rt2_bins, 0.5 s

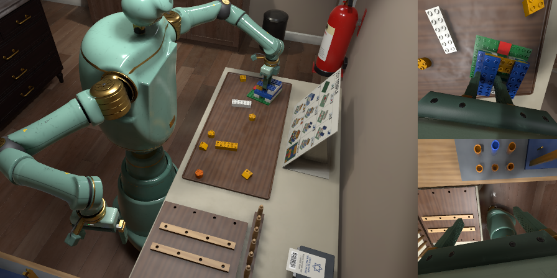R 158 -562 225, 0 0 -100, -99 -17 0, 110. L 471 470 91, 0 1 -100, 31 95 1, 31. Base. Camera 546 -927 1091, -18 68 -72, 96 28 2

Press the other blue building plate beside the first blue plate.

0 128 128 128 128 128 128 0 128 128 122 128 128 128 255 128 128 128
